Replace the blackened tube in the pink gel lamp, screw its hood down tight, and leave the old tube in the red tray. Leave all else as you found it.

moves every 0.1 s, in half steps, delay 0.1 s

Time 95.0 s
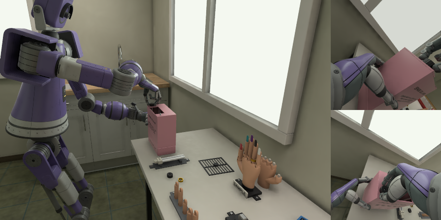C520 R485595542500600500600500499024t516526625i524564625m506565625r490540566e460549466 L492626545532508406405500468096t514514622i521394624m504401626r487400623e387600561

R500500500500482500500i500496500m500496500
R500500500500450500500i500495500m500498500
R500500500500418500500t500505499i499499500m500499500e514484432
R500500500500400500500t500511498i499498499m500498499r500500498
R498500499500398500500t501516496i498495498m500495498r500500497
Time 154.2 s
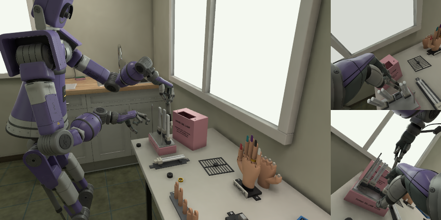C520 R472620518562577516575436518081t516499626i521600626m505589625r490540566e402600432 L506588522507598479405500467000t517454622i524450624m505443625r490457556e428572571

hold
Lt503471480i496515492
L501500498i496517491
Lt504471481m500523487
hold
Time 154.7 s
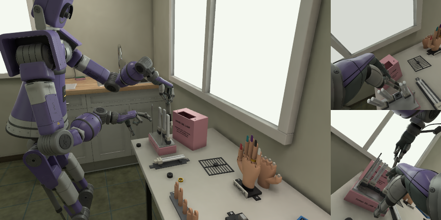C520 R472620518562577516575436518096t515488623i523606624m506606625r490540566e402600432 L506588522507598479405500467000t515453621i522448625m504442625r490457556e428572571

Rt500505501i500497501m500499500 Lt504471482
R500496493509500501500t500511501i500489501m500494499 L499496502i496518491
R501492481523500506500t500515501i500484501m500488500 L498492506t505470482i496519491
R502488470537502514500t500513500i500487500m500488500 L499486509
R501484464547502516500t500512500i501489500m500487500 L498480513
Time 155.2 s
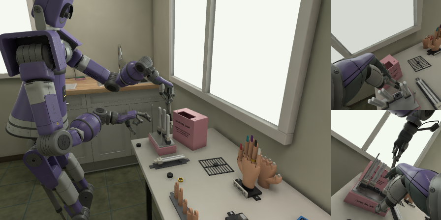C520 R472619517561577521576436514084t515499624i523595625m506600625r490540566e401599430 L506587523507598479405500467000t516453621i523449624m505442626r490457556e428572571

R502482460553500518500t500506500i500494500m500488500 L490466515
R502484460555500516500t500504500i500495500m500495500 L479454517
R502484460552502517500t500502500i500499500e481478447 L458454505497502505500
R500486461553502518500t500510500i500496500m500498500r500500499e480478452 L434464493494504508500
R502484460553502518500t500501500i500499500r501500500 L420484478491508513500
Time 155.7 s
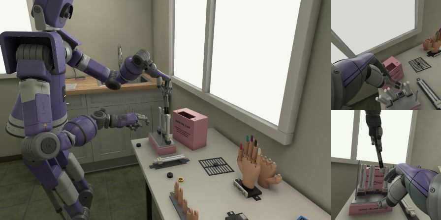C520 R472615508550568554585449486061t515510624i523584625m506586625r490540566e396595416 L501578526506597478405499468000t516453621i523449625m505442626r490457556e428570574

R500488461553500518500 L416506466486514520500
R502486462553500518500 L430522461486516524500e488512506
R502488462553502518500 L450534463486514524500e491504513
R501486464553502518500t500499500r499500500 L474528477489510516500
R501486464555502516500e430506517 L490514490
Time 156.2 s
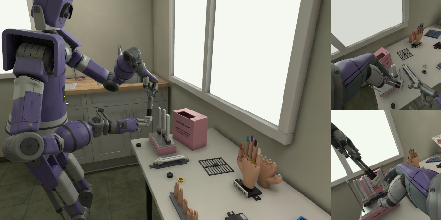C520 R472610499541542581591475467058t515511624i524583625m506584625r491540566e388590407 L482580518489594468404481479000t516453621i523449625m505442626r490457556e425573576

R500488468550502516500e421514535
R498494474537502514500e433514543
R500496486523502509500e458510532
R502498494e481504516
Re497502505 L500502500
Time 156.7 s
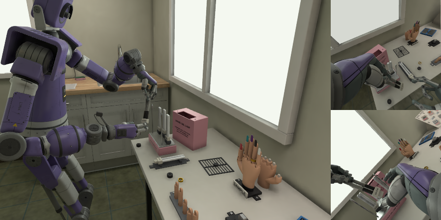C520 R471606492538515591592500461058t515511624i524583625m506584625r490540566e372592413 L481581516485593466404478481000t516453621i523449625m505442626r490457556e424573576

hold
Lm499524486
hold
hold
hold
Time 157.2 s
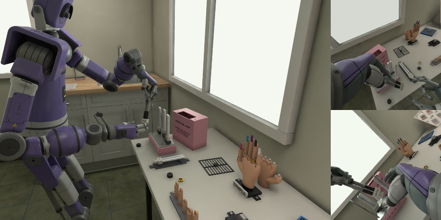C520 R472606492539514591592500461058t515511624i524583625m506584625r490540566e372592414 L481581516485593466404478481000t516453621i523449625m505442626r490457556e424573576

Re502498497
Re507496490
Rt500502500i500498500m500498500e511496488
R504502512496508495500t500505500i500495500m500495500e499510519
R511502530492518487500i500495500m500495500e482528563
R516504543490522486500t500505500i500495500m500495500e474536596
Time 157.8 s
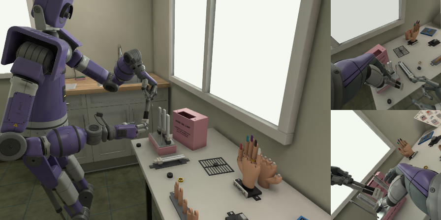C520 R472607493540515590591499459054t515512624i524581625m506582625r490540566e373593414 L481581516485593466404477481000t516453621i523449625m505442626r490457556e424573576

R518506547490520486500t500504500i500495500m500495500e478532604
R521504544494514491500t500504500i500495500m500495500e494522581
R521506537t500504500i500495500m500495500e512514550
R515504520t500504500i500495500m500495500
Rt500504500i500495500m500495500
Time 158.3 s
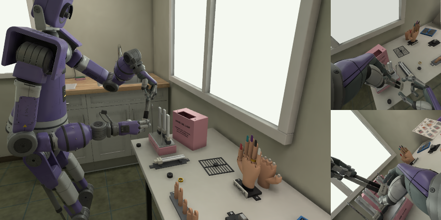C520 R477608503554515583584488447040t515519624i523573625m506574625r490540566e370599435 L481581516485593466404478481000t516453621i523449625m505442626r490457556e424573576

Rt500504500i500495500m500495500
Rt500504500i500495500m500495500
Rt500505500i500495500m500495500
Rt500499500i500501500m500495500
Rt500506499i500498499m500498499
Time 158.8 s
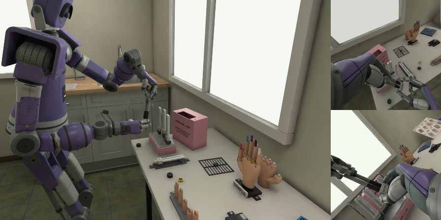C520 R478608504554515583584488447030t515522625i524567626m506566626r490540566e371600436 L481581516485593466404478481000t516453621i523449625m505442626r490457556e424573576

R499500502t501514497i499495499m500496498r500500497
Rt501520495i499491498m500493497
Rr500500497
Rt501518495i499490497m499491496r500500497
Lm499524485
Rr500500497 Lt504474485i496515492m500521488
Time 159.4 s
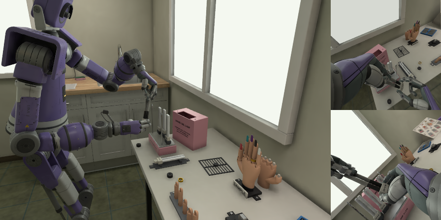C520 R478608504554515583584488447027t515525624i524566625m506567625r490540562e371600436 L481581516485593466404478481000t516453621i523449625m505442626r490457556e424573576

Lt501488495i498507497m500509496
Rm500491497r500501497 L501500498t500501500i500499500m501500500
Lm501499500
L501500496t500502500i500498500m501498500
R500500500r500501498 L501498496t500503500i500498500
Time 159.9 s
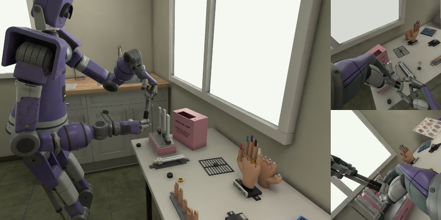C520 R478608504554515583584488447027t515524624i524566625m506566625r490541558e371600436 L481581516485593466404478481000t516454622i524448625m504440627r490457556e424573576

Lt500506501i500495500m501496500
L503484507t499516502i499487500m501491499r500502505e509484511
Rm500492497r500502499 L505466518500500500500t499520502i500479499m502485498r500501505e516464526
L508450527t499520502i500475498m502483497r500501505e521446539
L510438531i498479498m503488496r500501505e519432545
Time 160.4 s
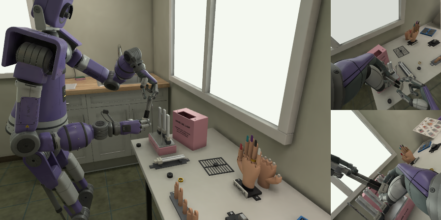C520 R478608504554515583584488447027t518524624i524567625m506566625r490542556e371600436 L481579517484593466404477482022t515468623i525435625m504427627r490459560e426570578

R491506481497500500500t497518495i499489497m500493498 L509446529i496485499m503494497r500501505e515436542
R486502464496500502500e482490473 L505460521t500503500i499502501m500504500e508448535
R500498451490500508500 L502482511i501509502m499508502e504470522
R522490452481502513500
R535490454473502520500t503518496i498491498m499491497e590472392 Lm500504501
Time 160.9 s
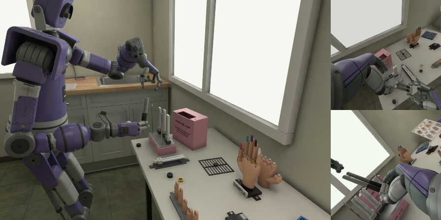C520 R477608498554519582584488447027t514524624i524566625m507567626r490544556e370598429 L483568523485593466404478481046t515481624i523420624m507421624r490459566e429557587

R547488450467500526500 Li500502500
R560480449459500530500
R569476443454502534500
R572478443453502536500
R572480443456502535500
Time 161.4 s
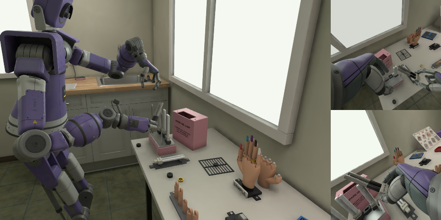C520 R490605484547555569586491449027t515524624i523566626m506566625r490544556e400587405 L483567523485593466404478481042t515482624i524424625m506425625r490459566e429556587

R575478442454502534500
R573478444453502536500
R573478444453502536500e600450521
R563480452461500531500
R554482462468500524500
